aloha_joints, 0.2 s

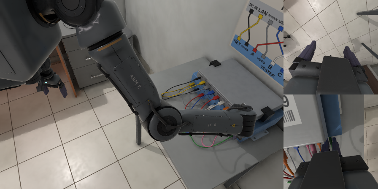R joints -22 30 60 61 -48 -42 44, 147 -771 833, 19 -26 -95, -80 -60 0, 13. L joints -23 12 -37 110 37 -82 2, 220 119 820, 0 0 -100, 0 -100 0, 94. Torso joints 577. Base. Camera -342 -443 1604, 63 12 -77, 19 -98 1
[-0.409, 0.217, -0.652, 1.911, 0.647, -1.431, 0.035, 1.00, -0.381, 0.527, 1.042, 1.070, -0.841, -0.740, 0.774, 0.14, 0.577, 0.000, 0.000, 0.000]

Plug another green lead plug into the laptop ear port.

[-0.409, 0.217, -0.652, 1.912, 0.647, -1.431, 0.035, 1.00, -0.419, 0.484, 1.083, 1.169, -0.897, -0.772, 0.821, 0.14, 0.577, 0.000, 0.000, 0.000]
